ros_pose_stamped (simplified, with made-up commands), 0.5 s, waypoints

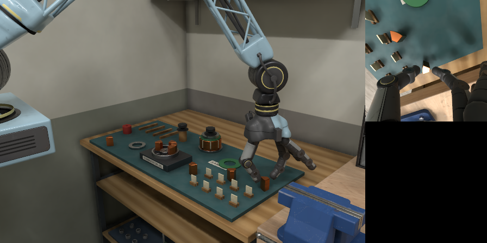R 662 -322 62, 4 -2 -100, 92 -40 4, 28, tips 0 -27 176, 30 125 157, 0 25 178, -30 125 157. Camera -25 -826 497, 59 74 -32, 78 -63 -3
pose: {position: {x: 0.6619, y: -0.3217, z: 0.0624}, orientation: {x: 0.836, y: 0.549, z: 0.010, w: 0.017}}
gripper: {position: 0.0281}
thumb: {thumb_x: 0.0000, thumb_y: -0.0266, thumb_z: 0.1757}
index: {index_x: 0.0303, index_y: 0.1248, index_z: 0.1566}
middle: {middle_x: 0.0000, middle_y: 0.0248, middle_z: 0.1784}
ring: {ring_x: -0.0303, ring_y: 0.1248, ring_z: 0.1566}

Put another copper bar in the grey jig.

pose: {position: {x: 0.6621, y: -0.3218, z: 0.0538}, orientation: {x: 0.836, y: 0.549, z: 0.011, w: 0.018}}
gripper: {position: 0.0280}
thumb: {thumb_x: 0.0000, thumb_y: -0.0263, thumb_z: 0.1757}
index: {index_x: 0.0303, index_y: 0.1249, index_z: 0.1565}
middle: {middle_x: 0.0000, middle_y: 0.0258, middle_z: 0.1784}
ring: {ring_x: -0.0303, ring_y: 0.1249, ring_z: 0.1565}
